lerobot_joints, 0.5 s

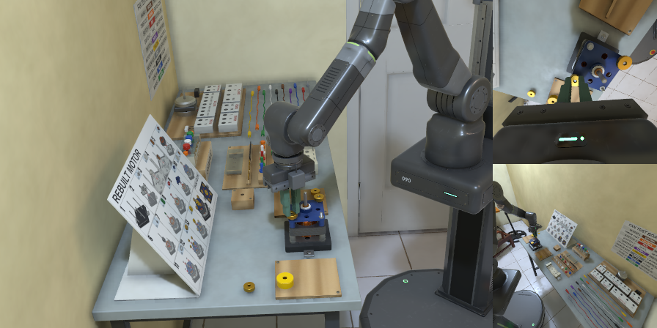R joints 8 44 84 0 52 101, 562 -137 109, 0 0 -100, -95 32 0, 13. Torso joints 493. Base. Camera 1355 616 826, -58 -66 -47, -71 70 -9
{"j1.pos": 8.0, "j2.pos": 44.5, "j3.pos": 83.9, "j4.pos": -0.1, "j5.pos": 51.7, "j6.pos": 100.6, "grip.pos": 12, "t1.pos": 492.5, "forward.pos": 0.0, "left.pos": 0.0, "turn_left.pos": 0.0}

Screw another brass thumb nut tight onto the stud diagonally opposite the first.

{"j1.pos": 7.9, "j2.pos": 43.9, "j3.pos": 84.0, "j4.pos": -0.1, "j5.pos": 52.1, "j6.pos": 101.4, "grip.pos": 29, "t1.pos": 491.9, "forward.pos": 0.2, "left.pos": 0.0, "turn_left.pos": 0.0}
